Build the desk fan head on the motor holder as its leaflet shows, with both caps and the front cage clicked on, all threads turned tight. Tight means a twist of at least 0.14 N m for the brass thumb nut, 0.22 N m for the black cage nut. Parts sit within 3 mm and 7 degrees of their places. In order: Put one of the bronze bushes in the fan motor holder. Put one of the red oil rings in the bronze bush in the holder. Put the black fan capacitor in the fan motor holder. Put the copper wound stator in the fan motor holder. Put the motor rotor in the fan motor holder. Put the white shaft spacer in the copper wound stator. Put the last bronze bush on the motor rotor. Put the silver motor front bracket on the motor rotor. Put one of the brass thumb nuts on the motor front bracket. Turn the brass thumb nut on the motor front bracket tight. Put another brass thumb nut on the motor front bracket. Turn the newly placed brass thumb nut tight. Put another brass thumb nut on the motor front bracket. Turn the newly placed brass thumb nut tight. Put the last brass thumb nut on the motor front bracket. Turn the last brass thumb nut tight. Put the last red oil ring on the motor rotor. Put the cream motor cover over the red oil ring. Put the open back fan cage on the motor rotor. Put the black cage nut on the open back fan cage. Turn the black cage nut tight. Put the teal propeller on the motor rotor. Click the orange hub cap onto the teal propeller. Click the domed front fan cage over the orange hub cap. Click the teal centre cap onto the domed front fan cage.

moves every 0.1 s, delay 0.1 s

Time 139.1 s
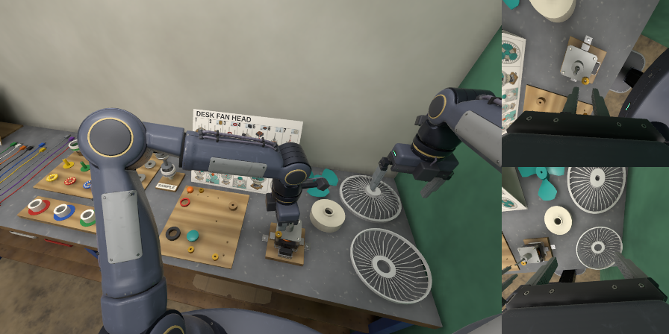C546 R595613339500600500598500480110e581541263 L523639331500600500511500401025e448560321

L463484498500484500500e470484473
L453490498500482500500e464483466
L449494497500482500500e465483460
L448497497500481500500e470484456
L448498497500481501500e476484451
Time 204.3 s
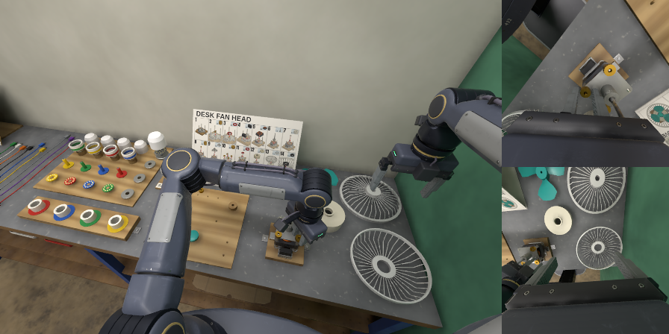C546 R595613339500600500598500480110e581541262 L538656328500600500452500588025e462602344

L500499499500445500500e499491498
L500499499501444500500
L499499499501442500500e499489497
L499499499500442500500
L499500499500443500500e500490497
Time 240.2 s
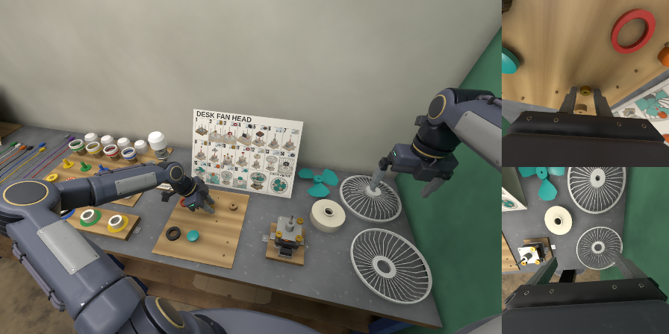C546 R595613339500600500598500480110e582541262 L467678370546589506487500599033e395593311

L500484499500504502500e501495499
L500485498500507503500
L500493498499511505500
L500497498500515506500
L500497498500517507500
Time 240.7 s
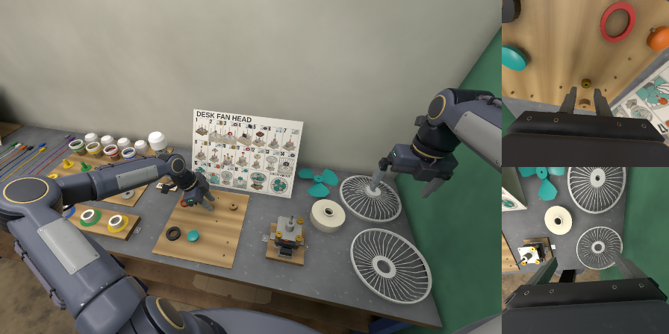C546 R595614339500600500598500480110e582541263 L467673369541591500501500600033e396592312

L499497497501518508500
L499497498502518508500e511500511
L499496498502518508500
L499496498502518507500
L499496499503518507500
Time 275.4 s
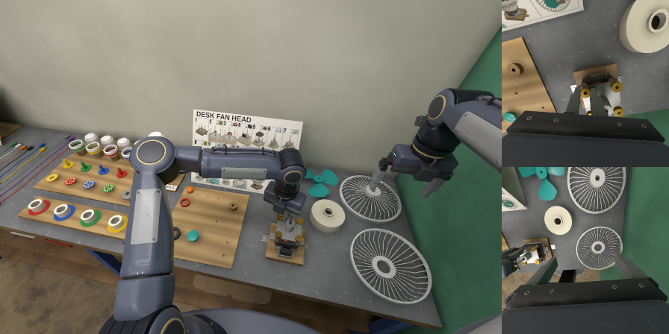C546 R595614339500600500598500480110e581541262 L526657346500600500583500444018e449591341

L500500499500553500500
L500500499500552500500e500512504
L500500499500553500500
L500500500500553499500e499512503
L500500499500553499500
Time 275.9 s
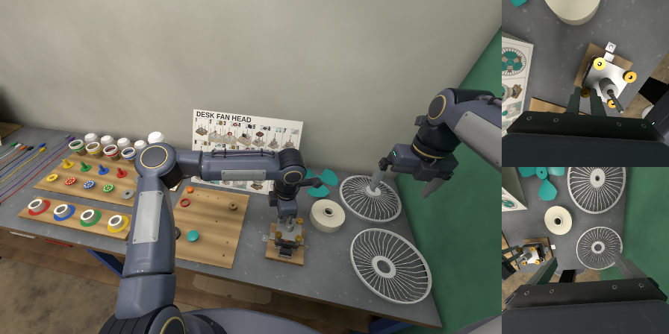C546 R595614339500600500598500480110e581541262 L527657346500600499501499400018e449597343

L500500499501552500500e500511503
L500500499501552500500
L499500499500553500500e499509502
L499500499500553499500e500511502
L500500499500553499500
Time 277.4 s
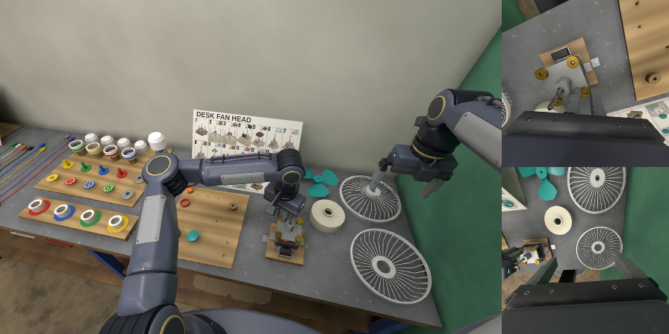C546 R595614339500600500598500480110e581541262 L526657346500600500420500560018e448607345

L500500499500531500500
hold
L499500499500502500500
hold
hold
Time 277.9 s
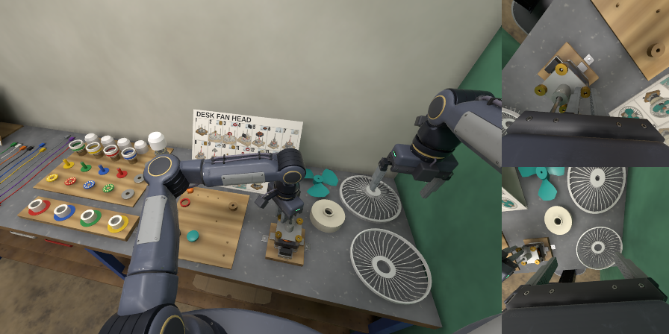C546 R595614339500600500598500480110e581541262 L527657346500600500449500586018e449608345

L499500499500499500510
L499500499500499500507
L499500499500500500500
hold
L500499499500497500500
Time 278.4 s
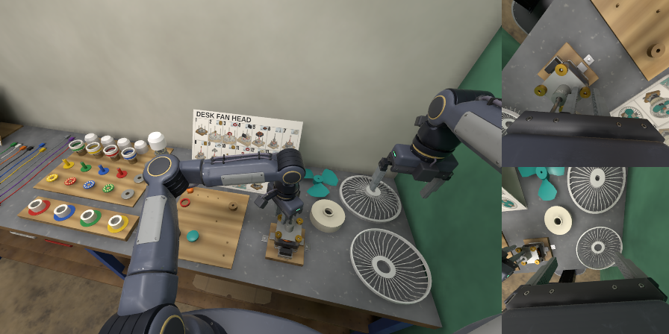C546 R595614339500600500598500480110e581541262 L526657346500600500449500586025e449608345

L500499499500478500500e501500500
L500499499500458500500
L499499499500449500500e499495499
L500499499501447500500e499495499
L500500499501447500500
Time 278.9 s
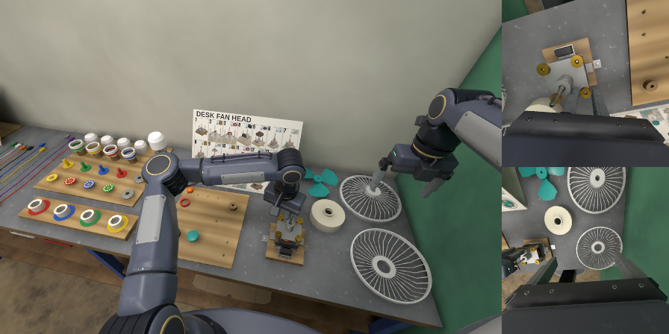C546 R595613339500600500598500480110e581541262 L526657346500600499409500542025e449606345

L500499499500446500500e500494499
L499499499500447500500
L499500500500451500500e500494499
L499499500500468500500
hold
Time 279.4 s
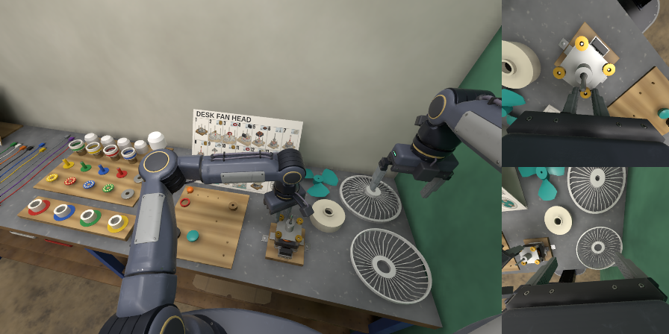C546 R595614339500600500598500480110e581541262 L527657346500600500412500453025e448602344

hold
L500500499500500500475
hold
hold
L499499499
hold
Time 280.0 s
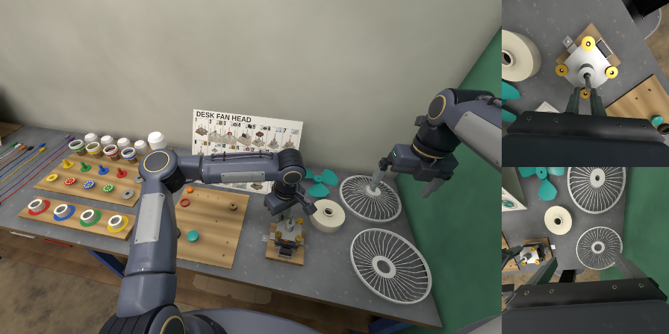C546 R595614339500600500598500480110e581541262 L527657346500600500414500449018e448602344

hold
L499499499500504500500
L499499499500522500500e501505501
L500499499500538500500
L500500499500529500500
hold
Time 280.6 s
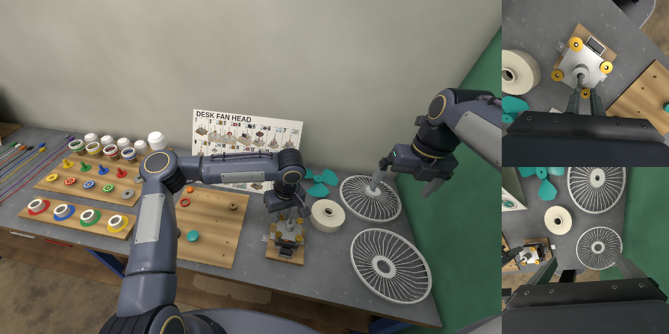C546 R595614339500600500598500480110e581541262 L526657346500600500403500475018e449603344

hold
hold
L499499500500522500500e500506501
L499499500500540500500
L499499499500531500500
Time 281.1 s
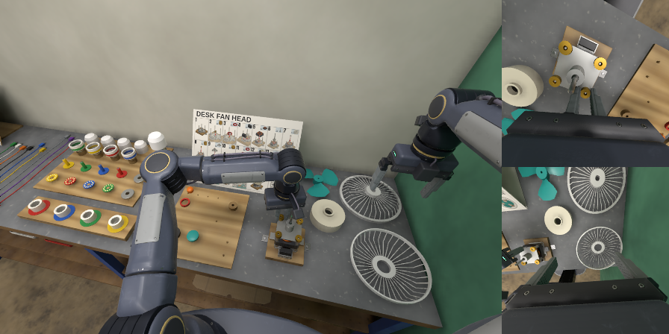C546 R595613339500600500598500480110e581541262 L526657346500600500400500497018e449604345

L500499499501512500500
hold
hold
L499500499500521499500e499506501
L499500499500540499500
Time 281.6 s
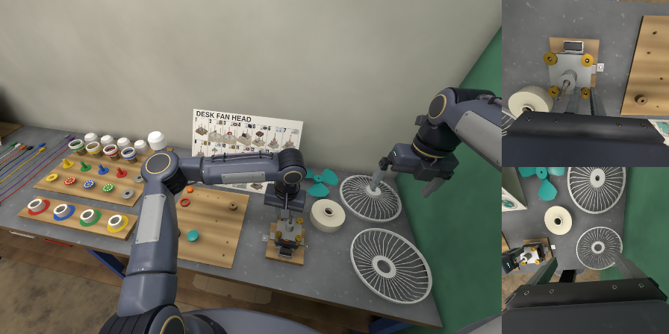C546 R595613339500600500598500480110e581541262 L527657346500600500403500525018e449604345

L499499499500532500500e500506501
L500499499
hold
L500499500500500500500
hold
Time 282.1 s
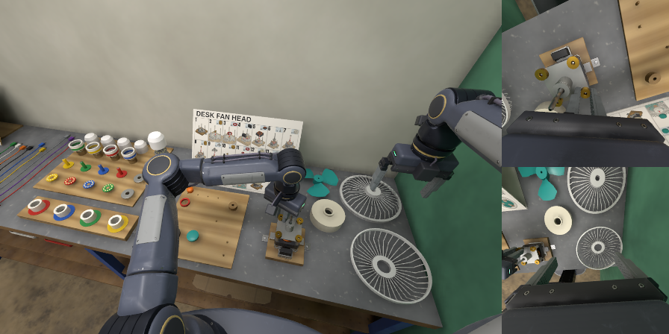C546 R595613339500600500598500480110e581541262 L526657346500600500420500560018e449607345

hold
L499500499500521500500
L499500499500540500500e500506501
L499499499500532500500
L500499499
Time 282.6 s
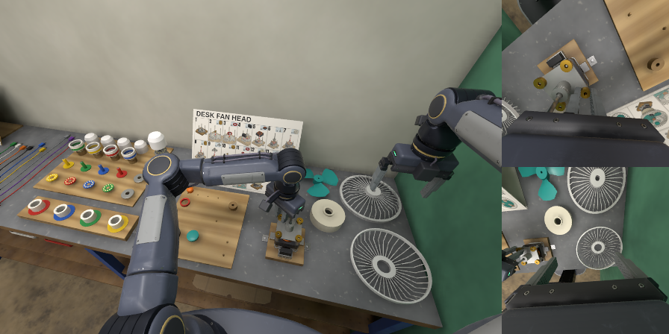C546 R595613339500600500598500480110e581541262 L526657346500600500440500580018e449607345

hold
hold
L500500499500500499510
L500499499500500499507
hold
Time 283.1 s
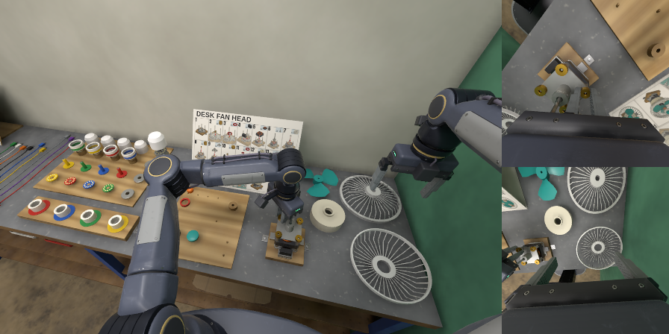C546 R595613339500600500598500480110e581541262 L527657346500600500449500586018e449608345

hold
L499500499
hold
L499500499500496500500
L499499500500478500500e501499500
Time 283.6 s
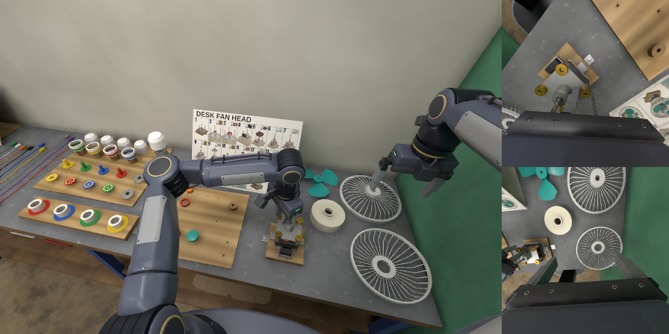C546 R595613339500600500598500480110e581541262 L527657346500600500448501586025e449608345

L499499500500459500500
L499499499500449500500e500494499
L500499498500446500500
L500499499500446500500e501494499
L499499500500446501500
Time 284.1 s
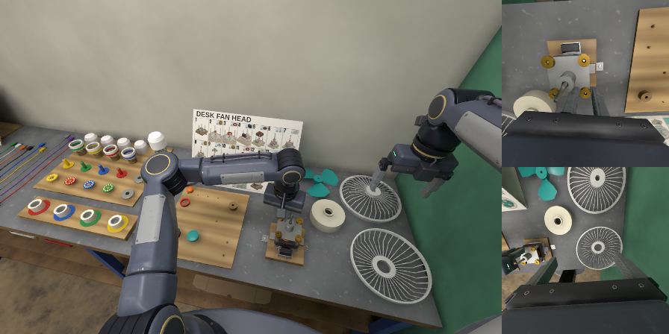C546 R595614339500600500598500480110e581541262 L526657346500600500403500523025e448605345

L499500499500447500500e501495499
L500499499500450500500
L499499499500469500500
L499499499500487500500
hold
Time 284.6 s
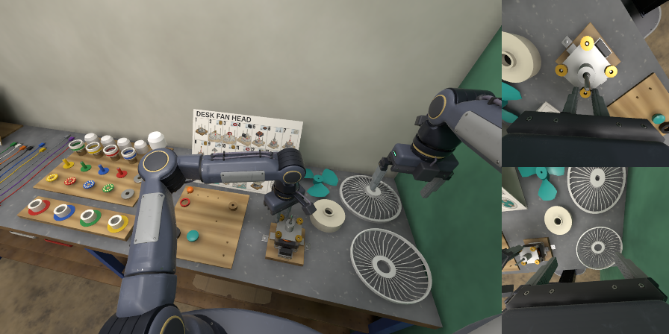C546 R595613339500600500598500480110e581541262 L526657346500600500414500449025e448602344

L500500500500500500476
hold
hold
hold
L499499499500504500500
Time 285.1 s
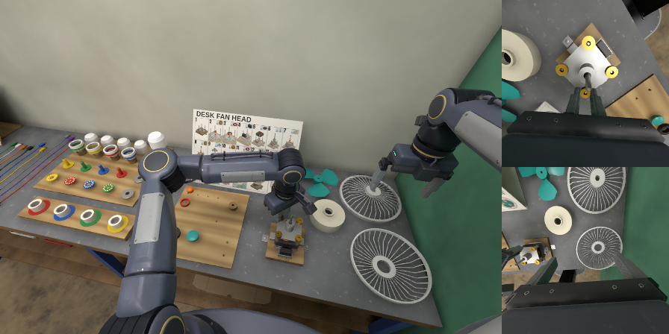C546 R595613339500600500598500480110e581541262 L527657346500600500414500448018e448602344

L499499499500522500500e501508502
L500499499500538500500
L500500499500529500500
L499499499501512500500
L499499499
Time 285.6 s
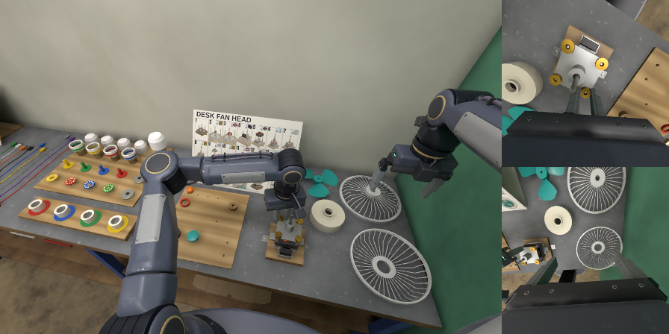C546 R595614339500600500598500480110e581541262 L527657346500600499401500485018e449604344

hold
L500499499500503500500
L500499499500522500500e501506501
L500499499500538500500
L499500499500529500500
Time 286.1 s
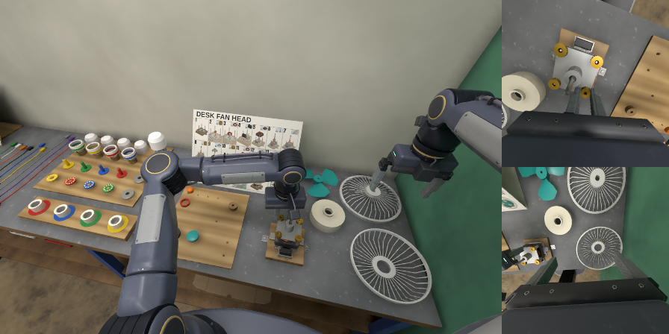C546 R595614339500600500598500480110e581541262 L527657346500600500400500506018e449604345

L499499499500512500500
hold
hold
L500500499500521500500e500506501
L500500499500540500500
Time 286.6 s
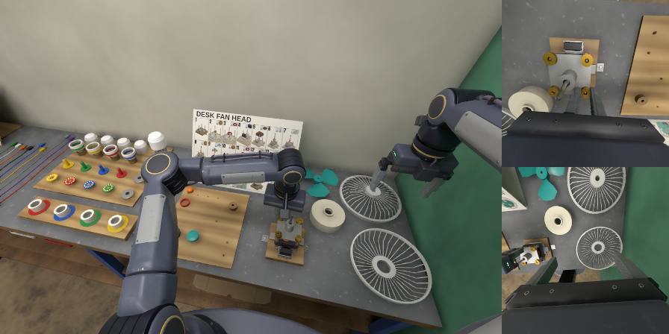C546 R595613339500600500598500480110e581541262 L526657346500600500404500528018e449605345

L499499499500530500500
L499499499500511499500
hold
L500500500500500500500
hold
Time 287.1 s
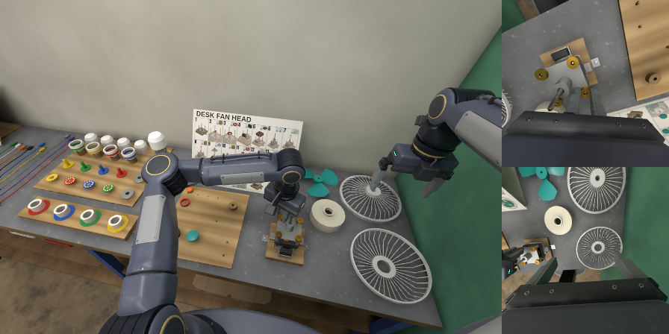C546 R595613339500600500598500480110e581541262 L526657346500600500420500560018e448606345

L500499499
L499499499500503500500
L499499499500522500500e500506501
L499499499500538500500
L500500499500530500500
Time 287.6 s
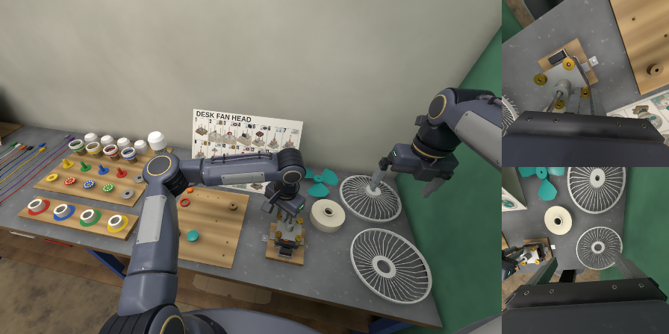C546 R595613339500600500598500480110e581541262 L526657346500600500434500575018e449607345

hold
hold
L499499499
L499499499500500500510
L499499499500500500507
hold
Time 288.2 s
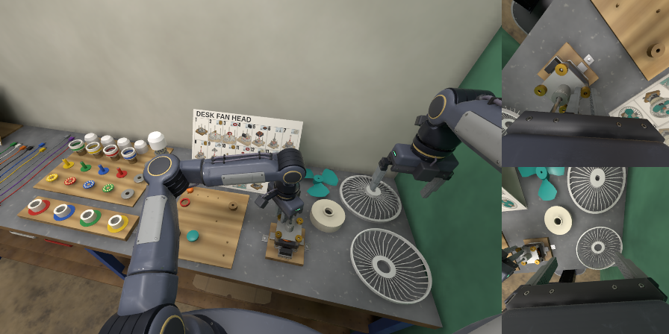C546 R595613339500600500598500480110e581541262 L526657346500600500449500586019e449607345

hold
L500499499500497500500
L500499499500478500500e499501500
L499500499500458500500
L499500499500449500500e498495499
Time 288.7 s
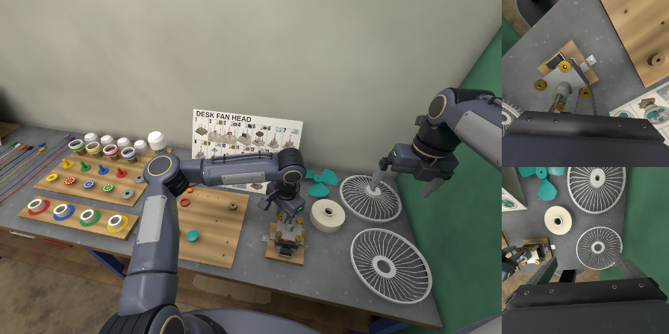C546 R595613339500600500598500480110e581541262 L527657346500600499432500573025e449607345

L500499499501447500500e498494499
L500499499501447500500e500497500
L499499499500446500500
L499500500500447500500e500494499
L499500500500450500500
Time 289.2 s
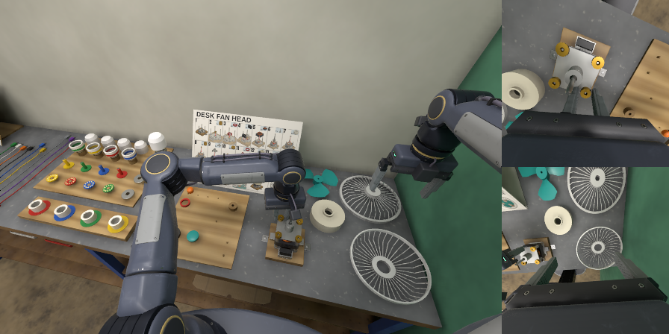C546 R595614339500600500598500480110e581541262 L526657346500600500401500484025e448605345

L500499499500469500500
L500498499500488500500
hold
L499500499500500500476
hold
hold
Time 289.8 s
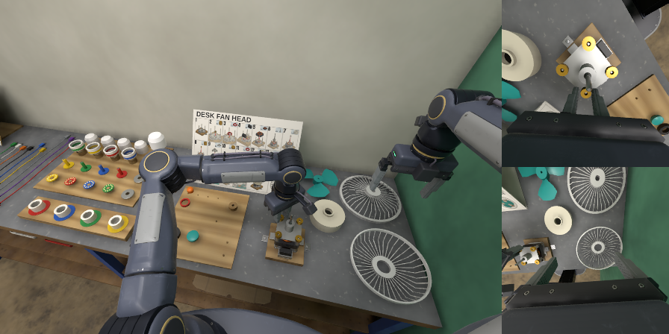C546 R595614339500600500598500480110e581541262 L527657346500600500414500448025e448602344

hold
hold
hold
L499499499500504500500
L499499499500522500500e500506501
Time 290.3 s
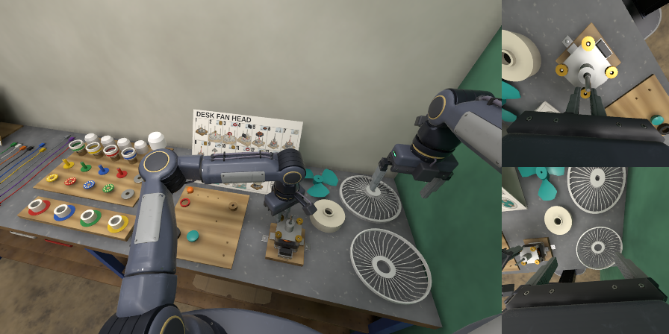C546 R595614339500600500598500480110e581541262 L526657346500600500414500449018e448602344

L500499499500538500500
L500500500500529500500
hold
hold
hold
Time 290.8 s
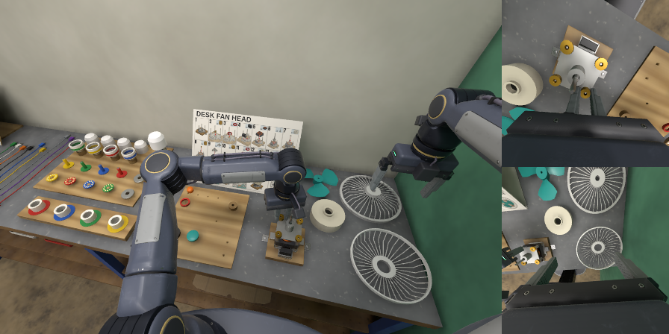C546 R595613339500600500598500480110e581541262 L527657346500600499401500485018e449603344

L499499499500522500500e500506501
L499499499500540500500
L500499499500531500500
L500499499501512500500
hold
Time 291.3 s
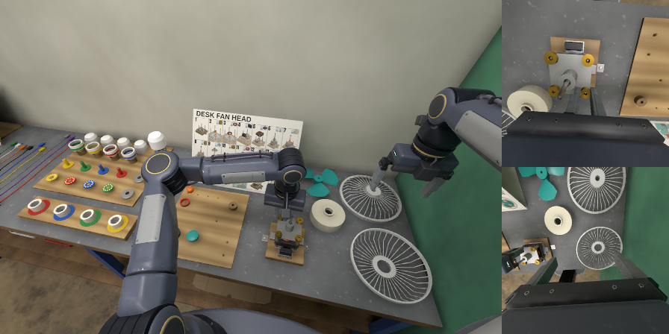C546 R595613339500600500598500480110e581541262 L527657346499600500403500524018e449605345

L499500499500500499500
hold
hold
L500499499500522500500e501505501
L500499499500540500500
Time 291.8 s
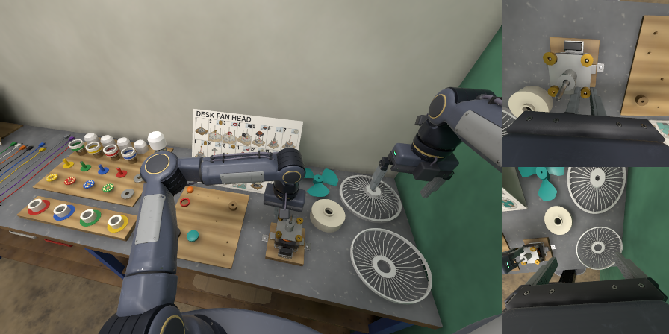C546 R595613339500600500598500480110e581541262 L526657346500600500404500527018e448605345

L500499500500531500500e501505501
L499499500500511500500
hold
hold
L500500499501522500500e502505501
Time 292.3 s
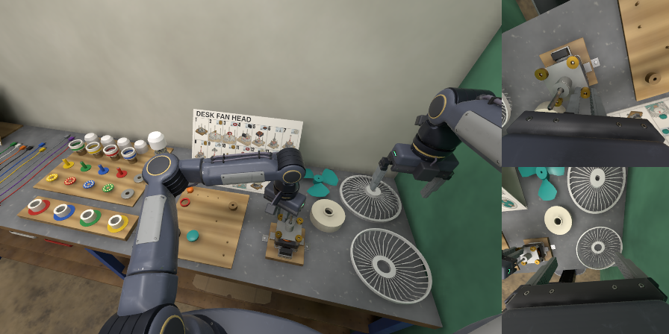C546 R595613339500600500598500480110e581541262 L526657346500600499420500560018e449607345

L500500499501540500500
L500499499500530500500
L499499499500512500500
hold
hold
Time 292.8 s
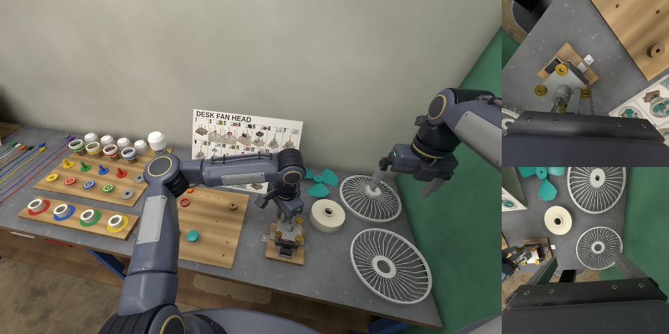C546 R595614339500600500598500480110e581541262 L526657346500600500449500586018e449608345

L500499499500500500510
L500499499500500500507
hold
hold
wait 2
L499500499500496500500
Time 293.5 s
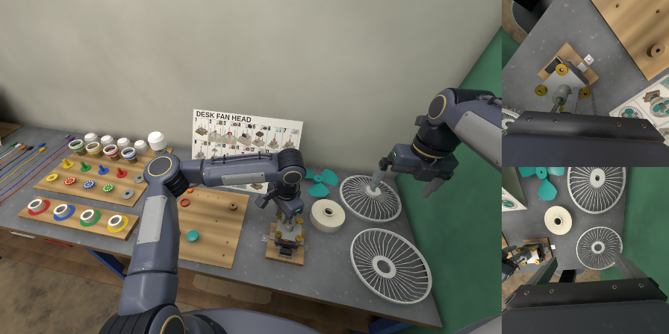C546 R595613339500600500598500480110e581541262 L527657346500600500449500586025e449608345

L499500499500478500500e499501500
L499499500500459500500
L500499500500450500500e498494499
L500499499500446500500e498494499
L500500499500446500500e499494499
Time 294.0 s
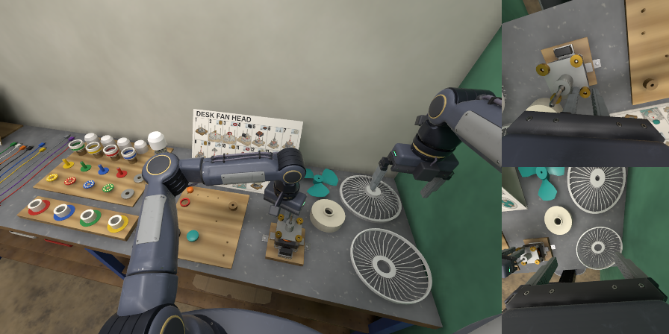C546 R595613339500600500598500480110e581541262 L527657346500600500409500542025e449606345

L499499499500446500500e500494499
L499499499500446500500
L499500499500451500500e501495499
L500499499500468500500
L500499499
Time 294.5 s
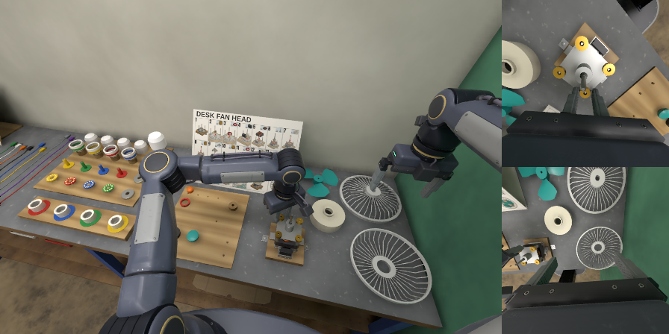C546 R595614339500600500598500480110e581541262 L526657346500600500412500452025e448603344

hold
L499500499500500500476
hold
hold
hold
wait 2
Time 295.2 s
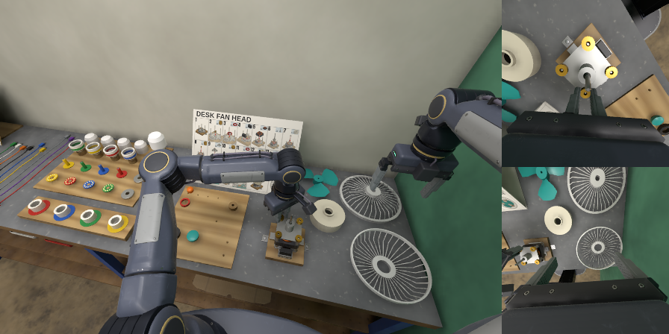C546 R595613339500600500598500480110e581541262 L526657346500600499414500449018e448603344

L499499499501504500500
L500499499501522500500
L500499500500538500500e500505501
L500499500500529500500
L499499500500511500500
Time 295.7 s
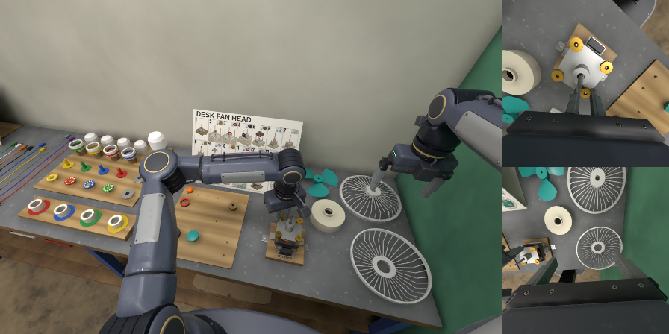C546 R595613339500600500598500480110e581541262 L527657346500600500403500476018e449603344

L499499499
hold
L500500499500503500500
L500500499500522500500e500505501
L499499499500538500500
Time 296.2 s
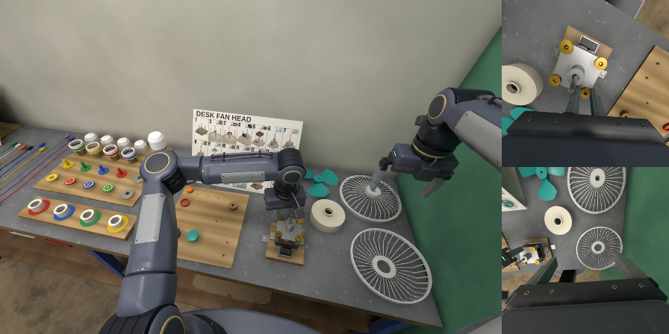C546 R595613339500600500598500480110e581541262 L527657346500600500401500487018e449604344

L499499499500529500500e500505501
L500499499500511500500
hold
hold
L499499499500522499500e500506501
